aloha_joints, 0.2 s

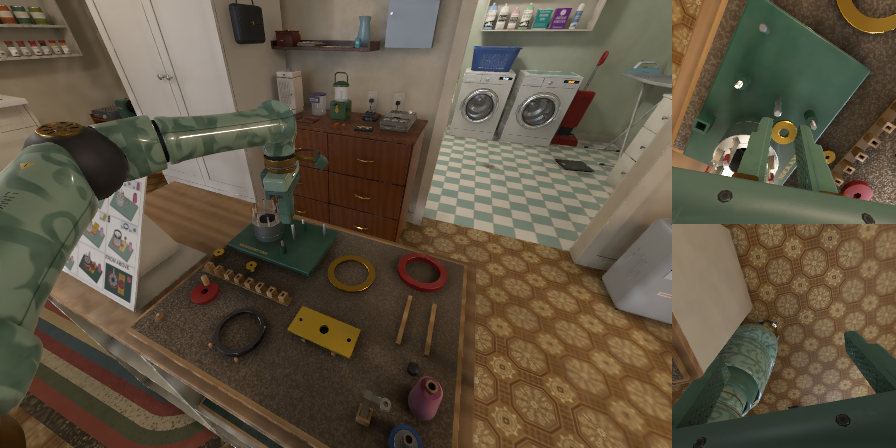R joints 145 76 -108 120 158 -132 93, 402 -363 232, -1 0 -100, 0 -100 0, 110. L joints 115 46 -104 74 133 -105 -14, 606 346 118, -1 0 -100, -96 -29 1, 23. Torso joints 222. Base. Camera 198 35 469, 73 33 -60, 41 -91 0
[2.007, 0.806, -1.822, 1.286, 2.314, -1.833, -0.240, 0.21, 2.531, 1.324, -1.892, 2.086, 2.763, -2.304, 1.624, 1.00, 0.222, 0.000, 0.000, 0.000]

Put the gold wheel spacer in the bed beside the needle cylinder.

[1.958, 0.782, -1.805, 1.248, 2.269, -1.794, -0.304, 0.00, 2.532, 1.324, -1.892, 2.086, 2.764, -2.304, 1.624, 1.00, 0.222, 0.000, 0.000, 0.000]
